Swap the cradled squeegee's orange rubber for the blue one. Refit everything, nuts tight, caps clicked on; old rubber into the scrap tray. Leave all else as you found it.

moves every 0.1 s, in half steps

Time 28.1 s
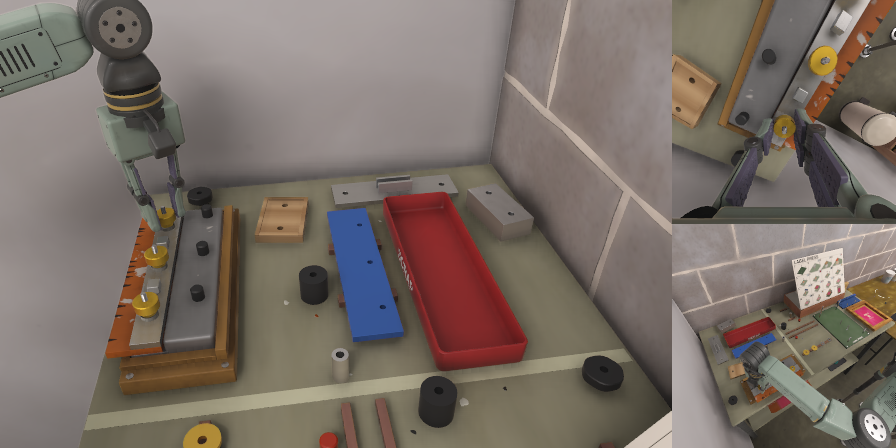C536 R440600401500600500425500434026e366553351

R498500501500388500500
R498500501500388500500
R498500501499388498500
R498500501499388498500
R498500501500390500500
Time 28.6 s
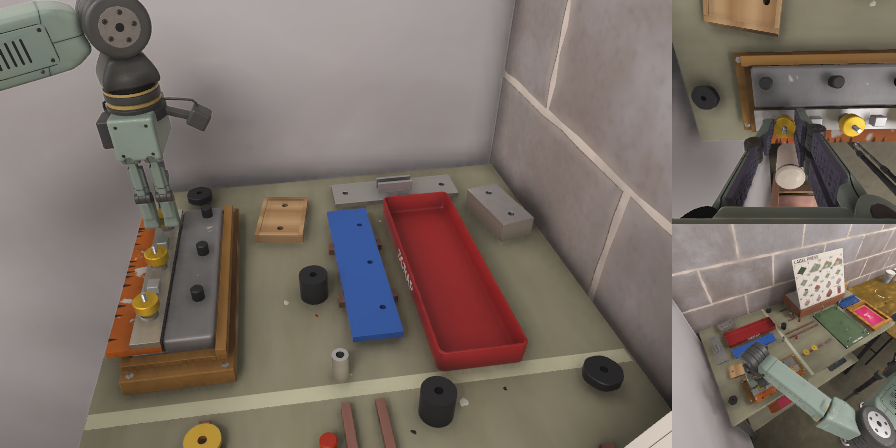C536 R440600401500600500522500402026e366550350

R500500500500388500500
R499500498500388500500
R499500498500388500500
R499500498498390501500
R499500498498390501500
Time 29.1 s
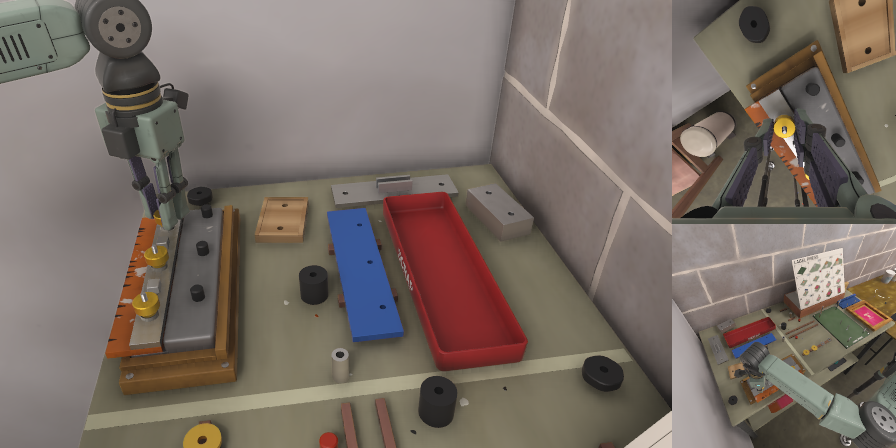C536 R440600401500600500596500471026e367545348

R499500498500388500500
R499500498500386500500e499498498
R500500500500386500500e496510501
R500500500500386500500
R502500499500388500500e497502499
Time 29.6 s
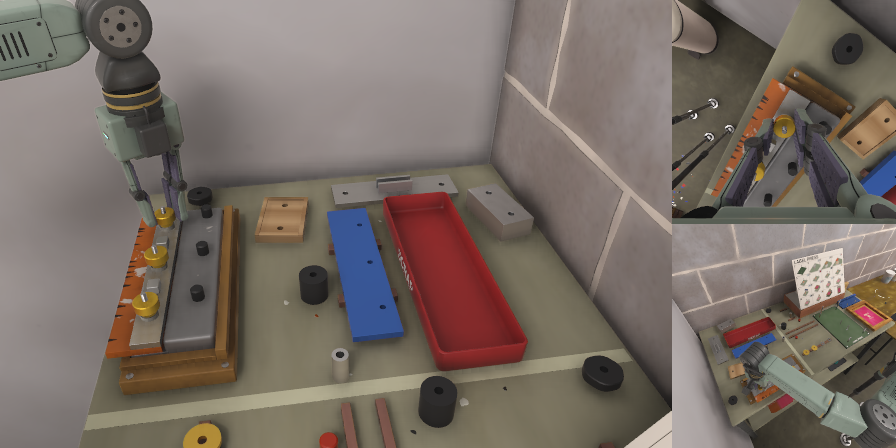C536 R440600401500600500572500569026e367543348

R502500499500386500500e499508503
R502500499500388500500
R502500499500390500500
R502500499500398500500
R500500500500436500500
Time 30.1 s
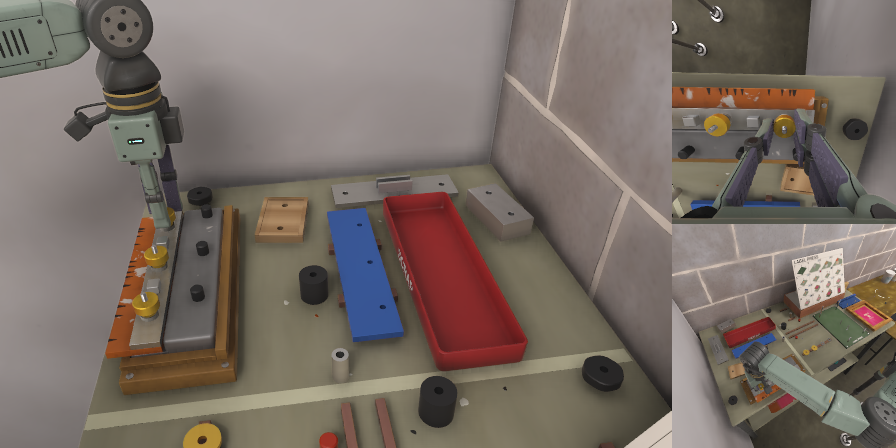C536 R440600401500600500476500597026e368541347

hold
hold
hold
R500500500500550500510
R500500500500600500506
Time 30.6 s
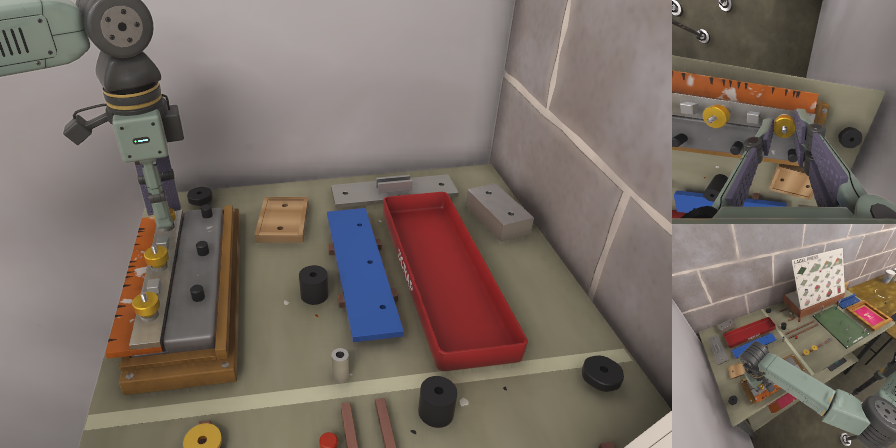C536 R440600401500600500481500598027e368541347

R500500500500616500500
R500500500500616500500
R500500500500618500500
R500500500500620500500
R498500501500616500500
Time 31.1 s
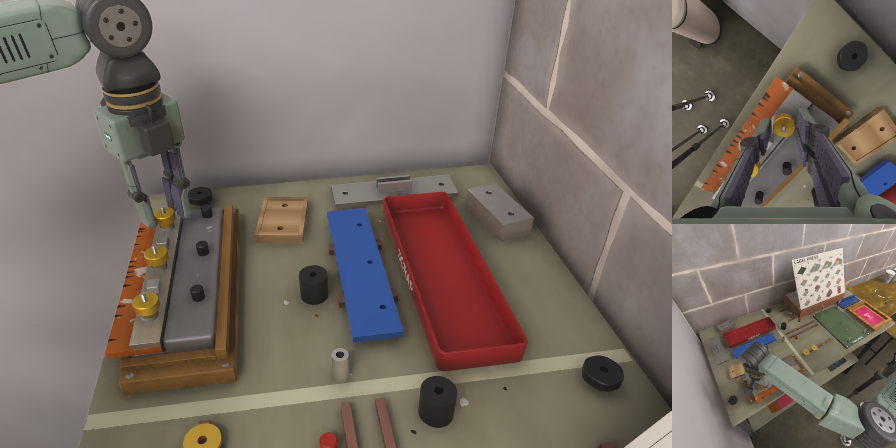C536 R440600401500600500572500569032e367547349

R498500501500620500500
R501500502500618500500
R501502502500616500500
R503500501500616500500
R500500500500616500500
